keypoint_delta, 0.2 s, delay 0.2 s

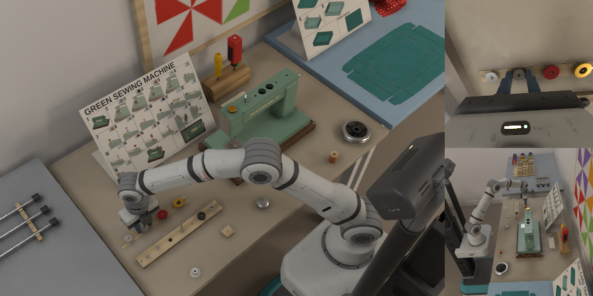R -241 1279 675, 1 100 0, 75 -1 66, 30. Base. Camera 2079, 0 79 61, 100 0 0

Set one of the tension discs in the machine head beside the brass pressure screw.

R501490500522500520477501481
